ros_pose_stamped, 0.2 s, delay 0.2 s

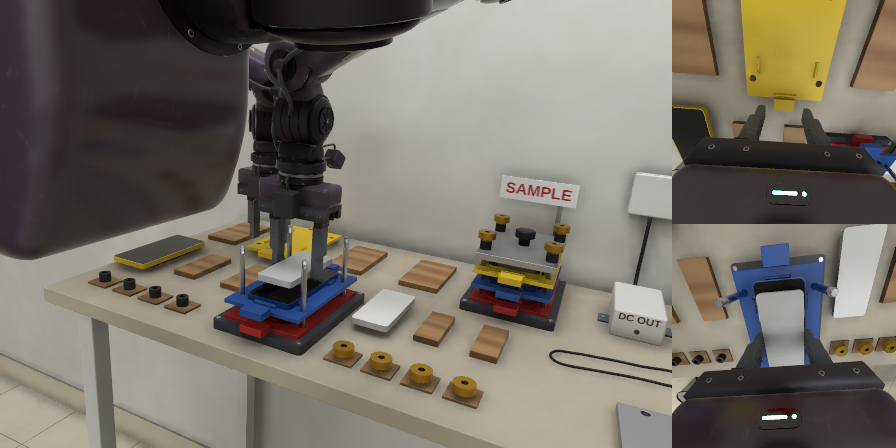R 428 3 82, 0 0 -100, 0 -100 0, 55. L 591 163 54, 0 0 -100, 0 -100 0, 52. Base. Camera -201 -371 354, 86 43 -28, 46 -89 6
right_pose: {position: {x: 0.4284, y: 0.0026, z: 0.0825}, orientation: {x: -1.000, y: -0.002, z: 0.001, w: 0.000}}
right_gripper: {position: 0.0551}
left_pose: {position: {x: 0.5905, y: 0.1631, z: 0.0545}, orientation: {x: 1.000, y: 0.001, z: 0.000, w: 0.002}}
left_gripper: {position: 0.0525}
base: {forward: 0.0000, left: 0.0000, turn_left: 0.000}

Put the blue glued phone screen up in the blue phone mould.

right_pose: {position: {x: 0.4281, y: 0.0029, z: 0.0660}, orientation: {x: -1.000, y: -0.002, z: 0.001, w: 0.000}}
right_gripper: {position: 0.0453}
left_pose: {position: {x: 0.5903, y: 0.1623, z: 0.0318}, orientation: {x: 1.000, y: 0.001, z: 0.001, w: 0.002}}
base: {forward: 0.0002, left: 0.0000, turn_left: 0.000}
